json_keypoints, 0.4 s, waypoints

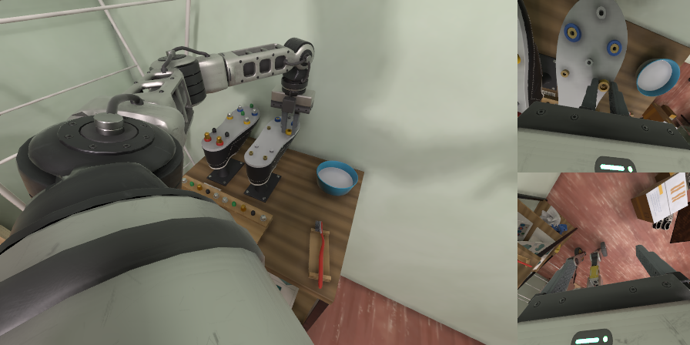R 379 -270 263, 0 0 -100, 0 -100 0, 110. L 462 496 173, 0 0 -100, 58 -81 0, 20. Base. Head 58 44. Camera 84 69 530, 38 61 -69, 85 -53 0
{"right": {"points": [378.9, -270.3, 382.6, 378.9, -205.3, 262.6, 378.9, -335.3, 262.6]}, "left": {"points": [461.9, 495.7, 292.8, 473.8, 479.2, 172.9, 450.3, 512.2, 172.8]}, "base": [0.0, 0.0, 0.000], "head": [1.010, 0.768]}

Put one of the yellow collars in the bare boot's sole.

{"left": {"points": [462.0, 495.7, 287.1, 467.8, 487.4, 167.1, 456.1, 504.0, 167.2]}, "base": [-0.2, 0.1, 0.000]}
